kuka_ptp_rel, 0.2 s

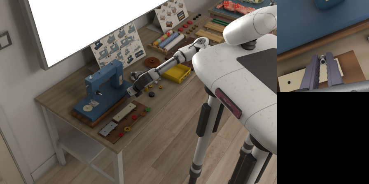R joints 23 96 -109 120 50 -62 -89, 685 292 92, 48 28 -83, 38 -92 -9, 13. Torso joints 633. Base. Camera -520 745 1266, 69 -29 -66, -39 -92 0

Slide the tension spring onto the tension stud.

PTP_REL {A1 -1.48, A2 -1.76, A3 -0.78, A4 2.96, A5 -11.84, A6 -3.21, A7 6.33}
GRIP(9.6)
